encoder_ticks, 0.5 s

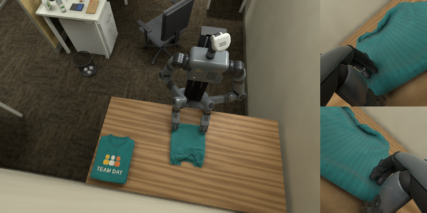R joints -12 25 -30 131 -10 -68 35, 464 -163 29, 16 1 -99, 99 5 16, 45, tips 17 16 123, 26 78 124, 6 78 125, -15 78 121. L joints 7 28 -55 125 -20 -83 63, 454 48 35, 17 0 -99, -99 -2 -17, 46, tips 17 -16 123, 26 -78 125, 6 -78 124, -15 -78 121. Torso joints 582. Base. Camera 1005 -209 1557, -41 -7 -91, -16 99 0
1909,2329,1709,3533,1935,1280,2444,45,17,16,123,26,78,124,6,78,125,-15,78,121,2132,2363,1423,3465,1822,1105,2768,46,17,-16,123,26,-78,125,6,-78,124,-15,-78,121,582,0,0,2048

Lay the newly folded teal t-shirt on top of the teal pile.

1910,2328,1708,3527,1934,1284,2445,46,17,16,123,26,78,124,6,78,125,-15,78,121,2130,2363,1422,3460,1820,1111,2771,46,17,-15,123,26,-78,125,6,-78,124,-15,-78,121,582,0,0,2048
